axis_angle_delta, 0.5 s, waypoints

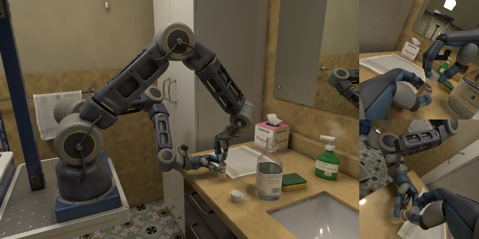R 690 -68 101, 2 0 -100, 0 100 0, 14, tips 12 25 104, 20 52 105, 5 52 105, -8 37 47. L 689 -65 51, 52 -83 -21, -85 -53 0, 22, tips 13 -21 104, 19 -56 106, 6 -56 105, -9 -36 47. Camera 208 -820 519, 37 88 -29, 92 -39 -3

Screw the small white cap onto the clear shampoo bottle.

right position: -0.2 -0.3 -0.6; rotation: 0.15 -0.99 -0.01 9.1; gripper: 0.0; thumb: 0.1 1.7 -0.6; index: -0.2 -0.8 -0.3; middle: 0.0 -0.8 -0.4; ring: 0.0 0.0 0.0
left position: 0.0 0.0 -0.2; rotation: 0.26 0.96 -0.05 0.2; gripper: 0.7; thumb: 0.2 -2.9 -1.2; index: -0.2 1.6 -0.5; middle: -0.1 1.5 -0.6; ring: 0.0 0.0 0.0
